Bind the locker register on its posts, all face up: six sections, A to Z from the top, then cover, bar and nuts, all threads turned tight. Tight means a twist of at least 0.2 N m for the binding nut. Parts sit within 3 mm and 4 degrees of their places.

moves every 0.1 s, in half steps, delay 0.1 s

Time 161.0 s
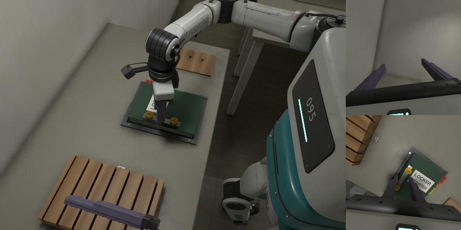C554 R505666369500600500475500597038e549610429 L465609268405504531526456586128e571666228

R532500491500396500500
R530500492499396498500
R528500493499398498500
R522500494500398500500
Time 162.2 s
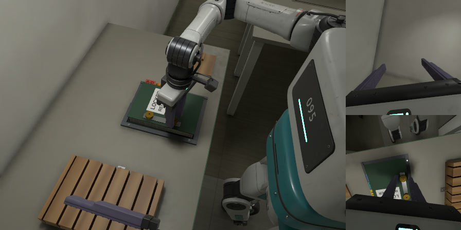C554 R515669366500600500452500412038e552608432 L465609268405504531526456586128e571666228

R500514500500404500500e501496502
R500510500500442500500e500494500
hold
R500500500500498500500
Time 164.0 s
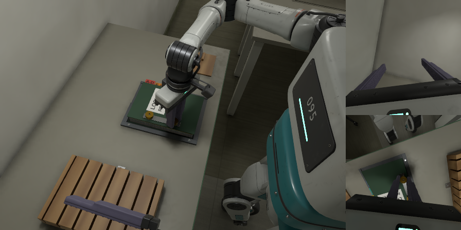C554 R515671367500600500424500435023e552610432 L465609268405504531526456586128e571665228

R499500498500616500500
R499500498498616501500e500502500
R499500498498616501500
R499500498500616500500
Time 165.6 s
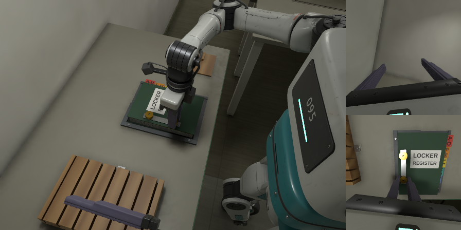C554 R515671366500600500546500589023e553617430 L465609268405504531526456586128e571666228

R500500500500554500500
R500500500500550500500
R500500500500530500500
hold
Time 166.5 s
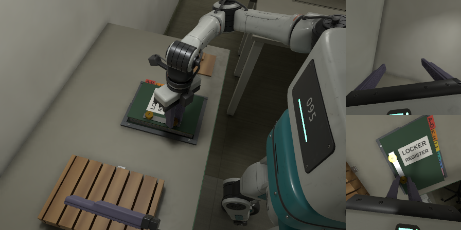C554 R515671366500600500576500565034e553619430 L465609268405504531526456586128e571666228

R500496500500494500500
R500482500500460500500e495478503
R498470501500426500500e491452508
R495476503500412500500e492458507
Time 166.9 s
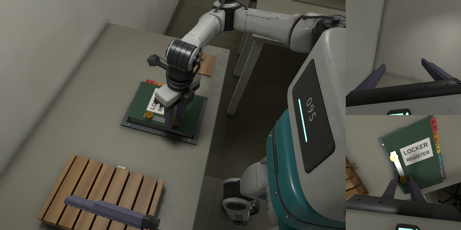C554 R515670366500600500567500574038e553617430 L465609268405504531526456586128e571666228

R489486504500410500500
R475494505500410500500
R461500508500410500500
R452500513500408500500
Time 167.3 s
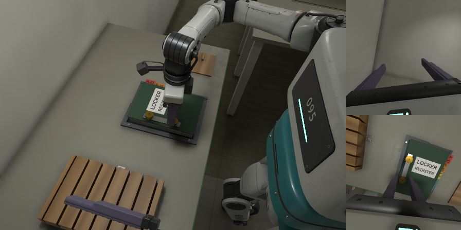C554 R512666367500600500504500600038e551610431 L465609268405504531526456586128e571666228

R451500514500408500500
R451500512500408500500
R454500512501408502500
R464500509501410502500
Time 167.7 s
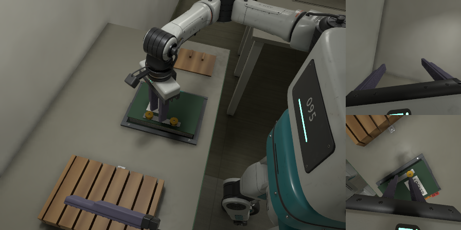C554 R502666370501600500439501579038e548608428 L465609268405504531526456586128e571666228

R478502506500410500500
R490508503498408501500
R497516502498408501500
R498524501501410502500
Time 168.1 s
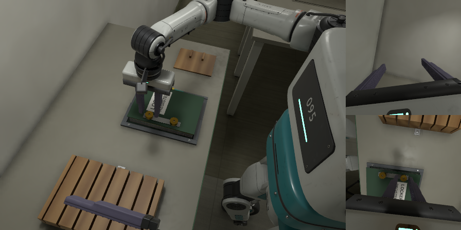C554 R496667372500600500402500521038e547607427 L465609268405504531526456586128e571666228

R500524500501416502500
R502514499500448500500
R500504500500482500500
hold
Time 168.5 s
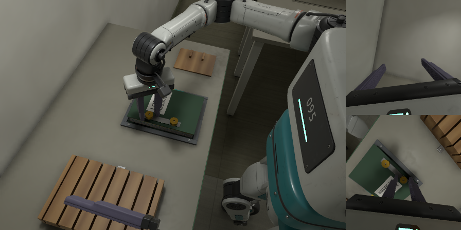C554 R496671372500600500407500464038e547608427 L465609268405504531526456586128e571666228

hold
R500500500500502500462
hold
hold
hold
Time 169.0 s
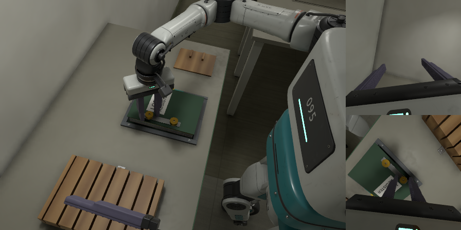C554 R496671372500600500407500464038e547608427 L465609268405504531526456586128e571666228

hold
hold
R500500500500508500500
R500500500500546500500
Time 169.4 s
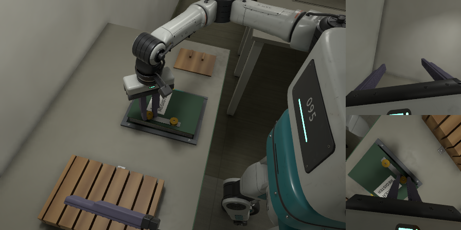C554 R496671372500600500407500464023e547608427 L465609268405504531526456586128e571666228

R500500500500588500500
R500500500500608500500
R500500500500612500500
R500500500500612500500
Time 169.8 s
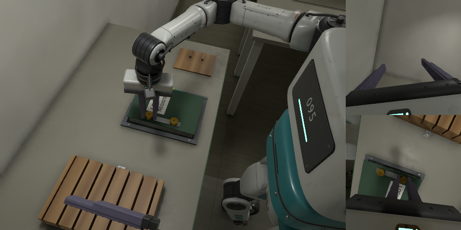C554 R496671372500600500402500519023e547609427 L465609268405504531526456586128e571666228

R500500500500610500500
R500500500500610500500
R500500500500612500500
R500500500500612500500
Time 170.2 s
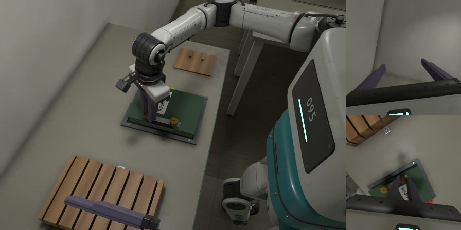C554 R496671372500600500450500586023e547611426 L465609268405504531526456586128e571666228

R500500500498612501500e503506501
R500500500498612501500
R500500500500608500500
R500500500500588500500
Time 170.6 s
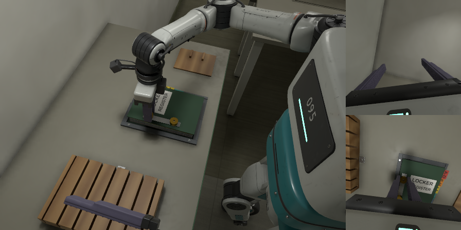C554 R496671372500600500532500595023e548613426 L465609268405504531526456586128e571666228

R500500500500564500500
R500500500500554500500
R500500500500552500500
R500500500500552500500
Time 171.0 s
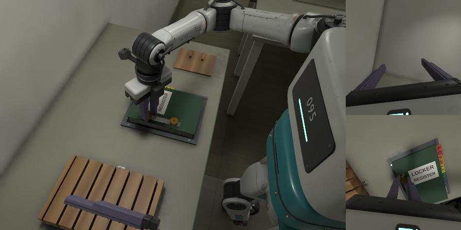C554 R496671372500600500576500564023e548615426 L465609268405504531526456586128e571666228

R500500500500552500500
R500500500500552500500
R500500500500552500500
R500500500500550500500
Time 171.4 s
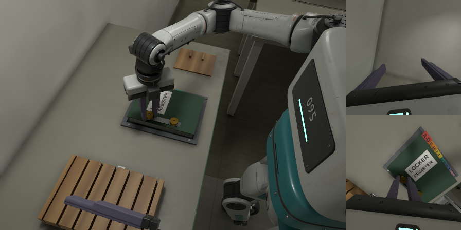C554 R496671372500600500595500531025e548616425 L465609268405504531526456586128e571666228

R500500500500548500500
R500500500500530500500
hold
hold
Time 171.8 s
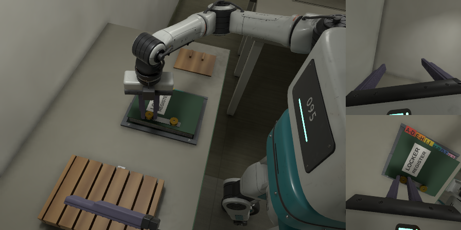C554 R496671372500600500600500500025e548617425 L465609268405504531526456586128e571666228

R500500500500500500525
hold
hold
hold
hold
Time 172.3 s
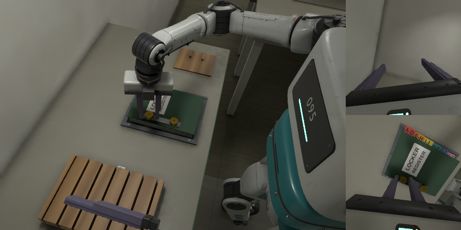C554 R496671372500600500600500499047e548617425 L465609268405504531526456586128e571666228

hold
R500496500
R500480500
R501460502e493472504
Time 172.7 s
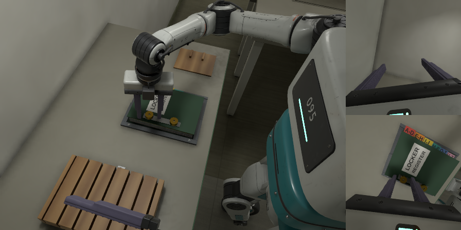C554 R496671372500600500600500499050e548617425 L465609268405504531526456586128e571666228

R505444513e498452517
R511434531e507434528
R518430556e528436546
R528434581e550440559
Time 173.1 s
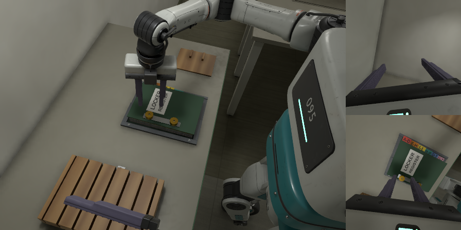C554 R498658377499600500600501499050e548607428 L465609268405504531526456586128e571666228

R534444596e562454561
R534454596e565472553
R528468578
R521480557
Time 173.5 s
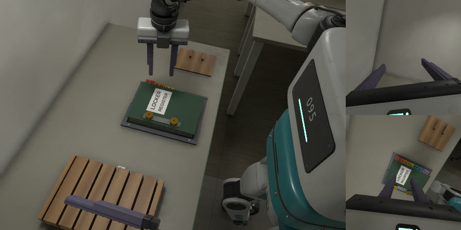C554 R505646397499600500600501499050e562597441 L465609268405504532527456586128e571666228

R511490531
hold
hold
hold
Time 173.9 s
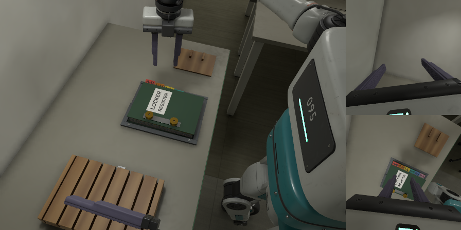C554 R508644402500600500600500499050e567596444 L465609268405504531526456586128e571666228

hold
hold
hold
hold
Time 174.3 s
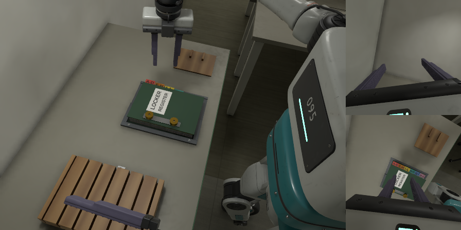C554 R508644402500600500600500499050e567596444 L465609268405504531526456586128e571666228

hold
hold
hold
hold
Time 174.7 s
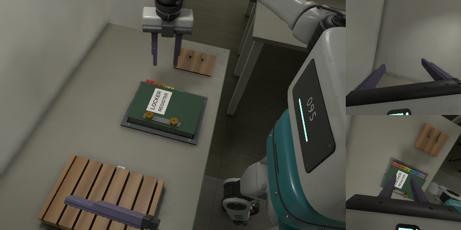C554 R508644402500600500600500499050e567596444 L465609268405504531526456586128e571666228

done
